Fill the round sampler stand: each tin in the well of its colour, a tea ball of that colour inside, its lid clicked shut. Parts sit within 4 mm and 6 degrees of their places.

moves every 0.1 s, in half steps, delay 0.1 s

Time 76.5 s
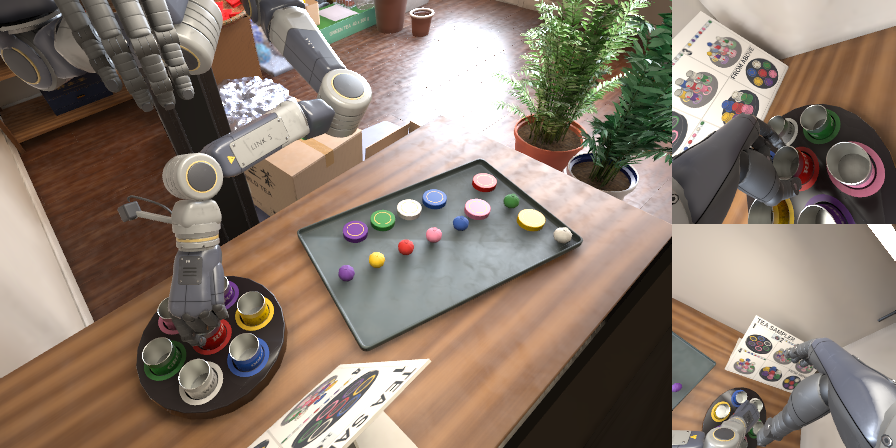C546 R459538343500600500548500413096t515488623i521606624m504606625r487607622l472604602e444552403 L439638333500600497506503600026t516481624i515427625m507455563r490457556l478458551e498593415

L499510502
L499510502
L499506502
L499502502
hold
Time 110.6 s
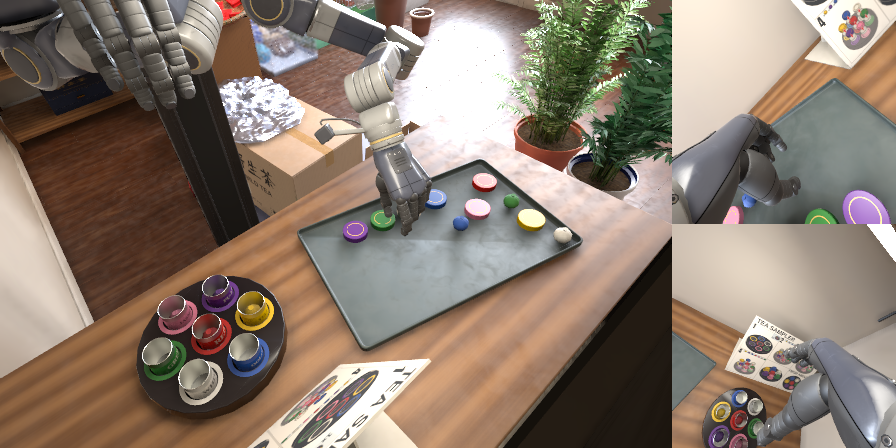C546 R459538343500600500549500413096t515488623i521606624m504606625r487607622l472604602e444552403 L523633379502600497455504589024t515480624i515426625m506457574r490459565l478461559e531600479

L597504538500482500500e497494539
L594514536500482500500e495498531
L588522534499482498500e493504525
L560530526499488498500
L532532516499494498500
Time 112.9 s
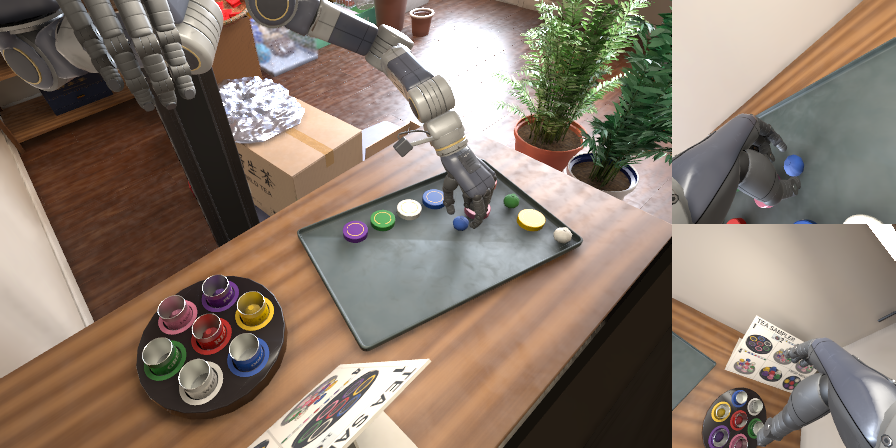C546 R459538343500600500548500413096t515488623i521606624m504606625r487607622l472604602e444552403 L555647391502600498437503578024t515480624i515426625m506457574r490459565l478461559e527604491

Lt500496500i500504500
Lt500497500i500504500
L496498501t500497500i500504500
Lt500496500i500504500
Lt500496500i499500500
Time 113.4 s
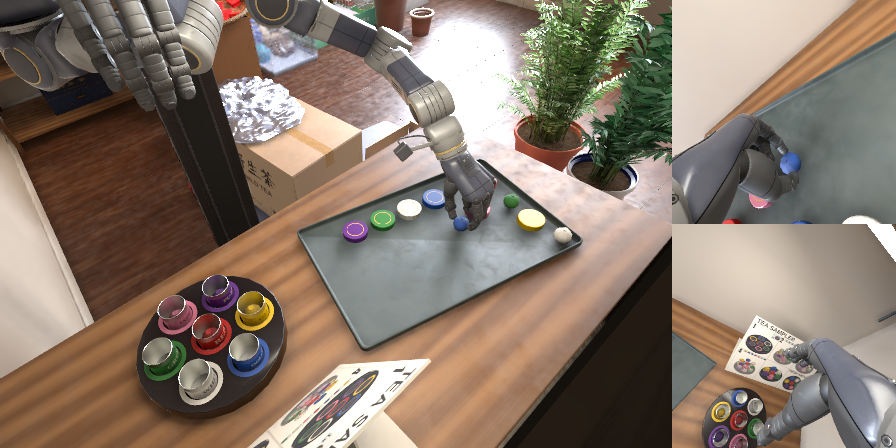C546 R459538343500600500548500413096t515488623i521606624m504606625r487607622l472604602e444552403 L555648391502600498437503578015t515474624i515431625m506457574r490459565l478461559e526605491

L498494501t500497499i500503499
L495472497t501494498i501508498m500500498r500500498l501499498e511484497
L488448493500502500500t501491497i502513497m500500497r500500497e519472492
L470432482500506500500i502511497l501499497e521470481
L448428465500510500500t500490498m500500497r500500497e524470468
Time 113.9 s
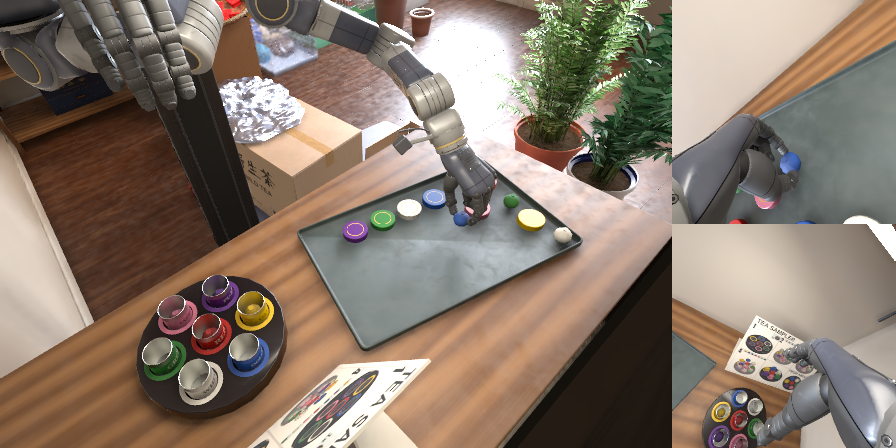C546 R459538343499600500548500413096t515488623i521606624m504606625r487607622l472604602e444552403 L554643390502600498438503578013t515473624i515433625m506457572r490459564l479460558e528602490

L429442452500512500500m500500497r500500497l500500498e521476452
L416462444500514500500t501489498m500500497l500500498e516482443
L411480441500516500500m500500497r500500497l500500498e510490436
L411490441500516500500e503496432
L411496439500516500500m500500497r500499497l500499498e500496429
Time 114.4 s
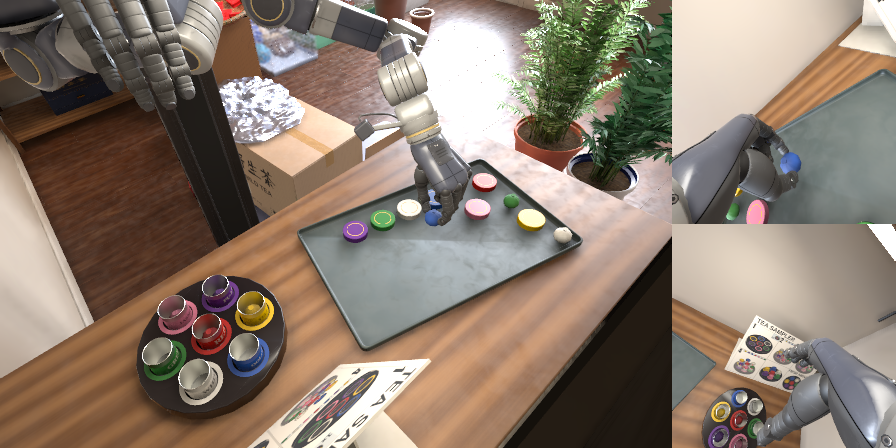C546 R459538343500600500548500413096t515488623i521606624m504606625r487607622l472604602e444552402 L535630377502600497448503585013t515473624i516433625m506456568r490459560l479460554e533596477

L409498440500516500500e495494426
L409500440500514500500m500500497r500499498l500499498e490494424
L411498439498514501500e485494423
L411498439498516501500e481494422
L409498440500516500500m500499499r500499499l500499499e476492421
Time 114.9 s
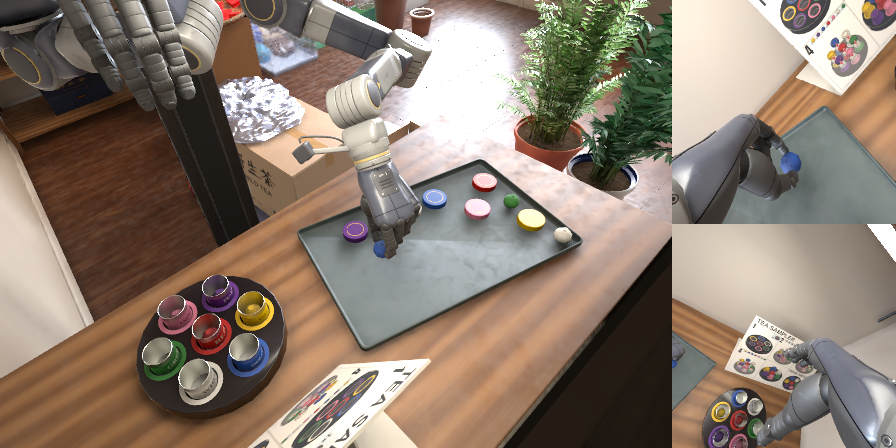C546 R459538343500600500549500413096t515488623i521606624m504606625r487607622l472604602e444552403 L510630360501600497461503592013t515472624i516433625m506456564r490458557l478459552e531594457

L409498440500516500500e470490421
L409498440498516501500e465490425
L411498441498516501500e459488427
L411498441500516500500e453488428
L411498439498516501500e447486426
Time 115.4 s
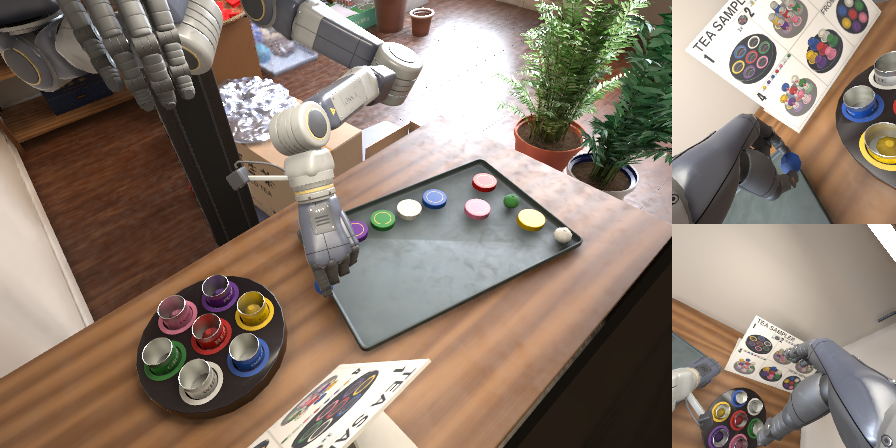C546 R459538343500600500548500413096t515488623i521606624m504606625r487607622l472604602e444552403 L485630343501600497476503597013t515472624i516433625m506455563r490458556l478458551e522591435

L409500440498514501500e444486433
L412504443498514501500e439488437
L419506447498514499500e438490446
L437510458498512499500e449494461
L458512473498508501500
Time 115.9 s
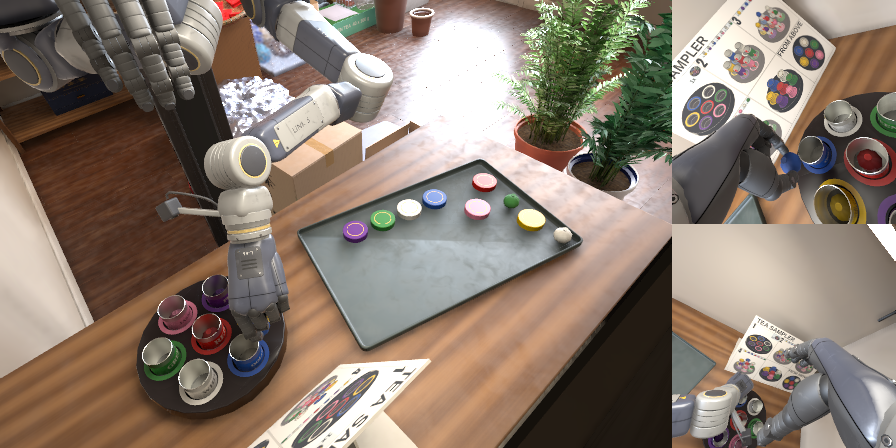C546 R459538343500600500548500413096t515488623i521606624m504606625r487607622l472604602e444552403 L461631327500600497489503599013t515472624i516433625m506455563r490458556l478458551e506587418

L480508489
hold
L501500502
hold
hold
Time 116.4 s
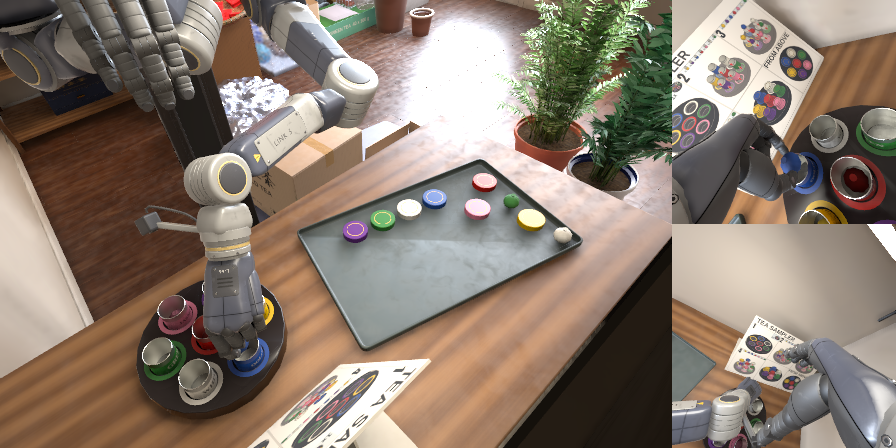C546 R459538343500600500549500413096t515488623i521606624m504606625r487607622l472604602e444552403 L456633323500600497493503600013t515472624i516433625m506455563r490458556l478458551e501587414

L501506504
L503512503
L503512503
L503510503499500498500t501492498i500507499
L501506502t500497500i500502500
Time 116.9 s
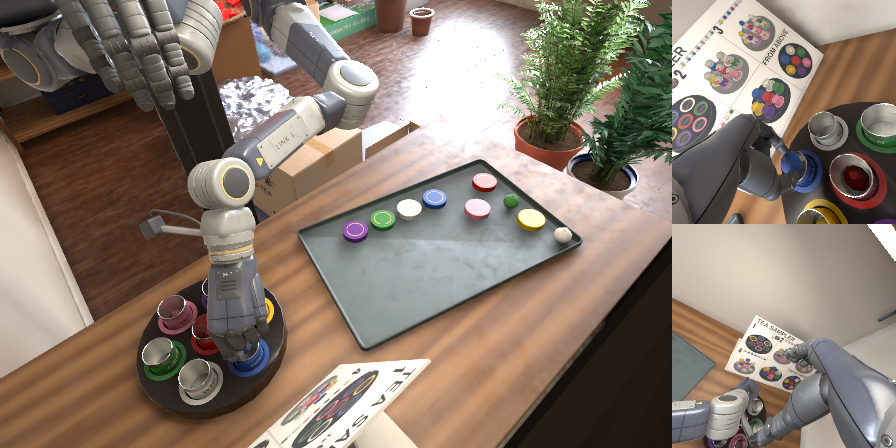C546 R459538343500600500548500413096t515488623i521606624m504606625r487607622l472604602e444552403 L456635323500600497493503600013t515472624i516433625m506455563r490458556l478458551e501589415

Lt500501500i500499500
L499500502t500502500i501498500
Lt500504500i500497500
Lt500503500i500498500
L501498504
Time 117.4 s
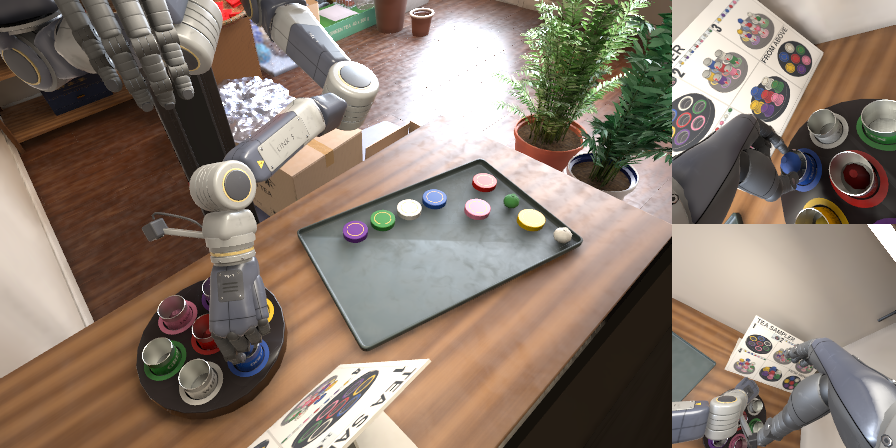C546 R459538343500600500548500413096t515488623i521606624m504606625r487607622l472604602e444552403 L456636323501600496493504600016t515474624i516430625m506455563r490458556l478458551e501589415

L519490513500496500500t500503500m500501504r500502503l500500502
L540482528500490500500m500501507r500502506l501502505
L563484544500484500500i499499500m500501509r500502506l501503505e548502536
L579490556500482500500t500503500i499497500r500500503l501502505e556508548
L587496560502480499500m500500502r500500502l500500503e555514557
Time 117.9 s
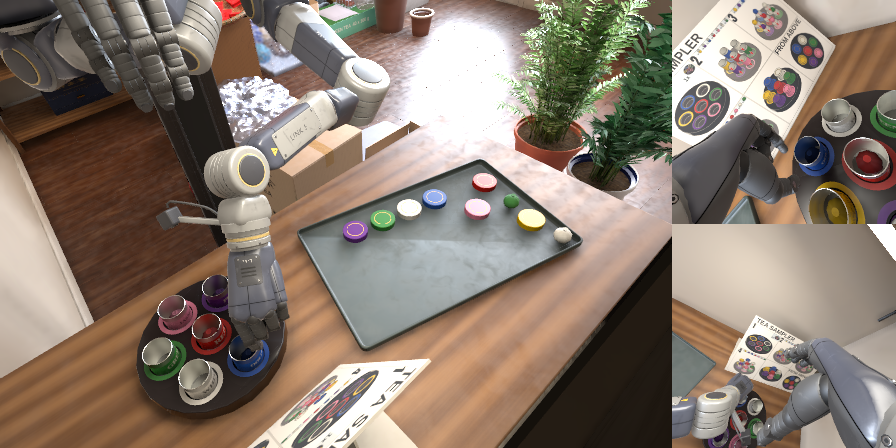C546 R459538343500600500549500413096t515488623i521606624m504606625r487607622l472604602e444552403 L465633329501600496486504599020t515478624i516429625m506457570r490460561l478460555e508590420

L589498561502480499500i500498500m500500502r500500502l500500502e551512560
L589498559500478500500i500499500l500500502e548510563
L589500559500478500500r500500502e542510565
L589500559502480499500r500500502
L589498561502480499500m500499501
